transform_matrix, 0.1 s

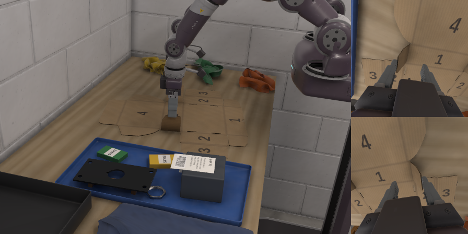R 564 -51 885, 0 5 -100, 21 -98 -5, 61. L 514 174 885, 1 -5 -100, 22 -97 5, 61. Base. Camera 195 1418 1476, 22 -87 -44, -96 -27 6
right matrix: 0.977 0.212 -0.003 0.564 0.212 -0.976 0.048 -0.051 0.008 -0.048 -0.999 0.885; gripper: 0.061
left matrix: 0.975 0.222 0.006 0.514 0.222 -0.974 -0.051 0.174 -0.006 0.051 -0.999 0.885; gripper: 0.061
base: 0.000 0.000 0.000

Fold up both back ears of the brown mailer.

right matrix: 0.976 0.216 -0.014 0.558 0.217 -0.973 0.082 -0.027 0.004 -0.083 -0.997 0.882; gripper: 0.030
left matrix: 0.976 0.218 0.011 0.520 0.218 -0.972 -0.082 0.150 -0.007 0.082 -0.997 0.882; gripper: 0.031
